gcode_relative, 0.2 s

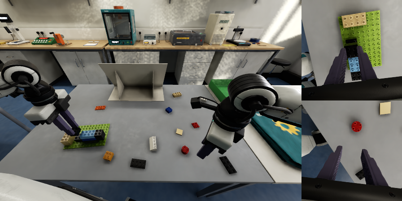R 361 -121 116, 1 0 -100, 93 -37 1, 45. L 295 419 115, 0 0 -100, 93 37 -1, 25. Base. Head 16 41. Camera 151 23 496, 72 21 -66, 27 -96 0

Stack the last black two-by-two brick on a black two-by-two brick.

T2 G91 G1 X-0.2 Y0.2 Z-3.2 A0.0 B0.0 C0.0 S0.2
